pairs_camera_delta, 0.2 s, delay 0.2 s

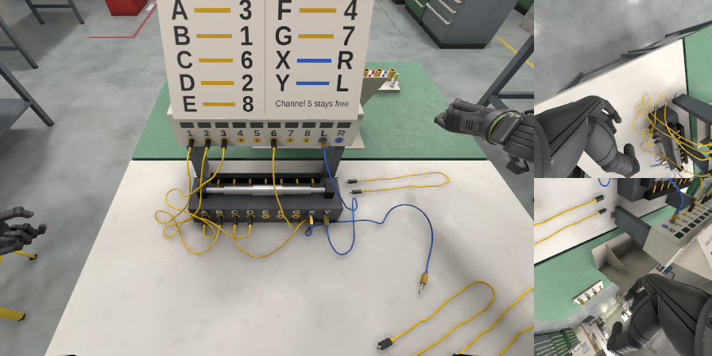R 454 -151 580, 52 -52 67, -82 -10 56, 23, tips 13 15 90, 13 64 91, 5 36 62, -8 34 56, -18 33 50. L -441 83 488, 92 -18 35, 18 -59 -78, 23, tips 14 -15 91, 14 -64 92, 6 -37 62, -8 -34 55, -18 -33 50. Base. Head 0 53. Camera 677, 0 -61 -80

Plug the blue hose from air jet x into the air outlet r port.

R: position x=+39 y=+61 z=+19 rotation rx=-14.0 ry=-0.1 rz=+17.1 grip=+1 thumb thumb_x=+0 thumb_y=+0 thumb_z=+0 middle middle_x=+0 middle_y=+0 middle_z=+0 ring ring_x=+0 ring_y=-1 ring_z=+0 little little_x=+0 little_y=+0 little_z=+0 | L: position x=+0 y=+0 z=+0 grip=+1 thumb thumb_x=+0 thumb_y=+1 thumb_z=+1 index index_x=+0 index_y=+0 index_z=+0 middle middle_x=+0 middle_y=+0 middle_z=+0 ring ring_x=+0 ring_y=+0 ring_z=-1 little little_x=+0 little_y=+0 little_z=+0 | base forward=+0 left=+0 turn_left=+0.0
